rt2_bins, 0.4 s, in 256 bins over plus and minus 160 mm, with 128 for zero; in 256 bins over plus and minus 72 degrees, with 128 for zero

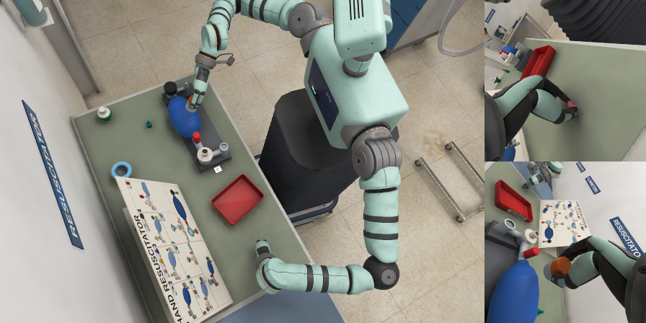R 464 -132 193, 39 10 -91, 37 89 26, 29, tips 13 18 104, 20 59 105, 6 59 105. L 378 364 14, 1 12 -99, 7 99 12, 7, tips 13 -25 104, 13 -52 105, 6 -37 55. Base. Camera 576 465 1156, -19 -34 -92, -95 30 8

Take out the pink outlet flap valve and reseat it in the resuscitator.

0 128 128 128 128 128 128 212 128 128 128 128 128 128 128 128 128 128 128 128 128 128 127 255 127 129 128 128 128 128 128 128 128 128 128 128
